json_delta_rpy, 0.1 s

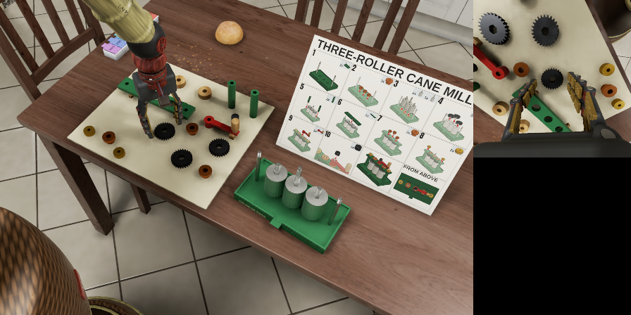R 502 342 47, 0 0 -100, -100 1 0, 70. Camera 356 -373 898, 26 51 -82, 90 -44 1

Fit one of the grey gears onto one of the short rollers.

{"arm": {"position": {"x": -0.1, "y": -0.5, "z": -3.9}, "grip": 0.33}}
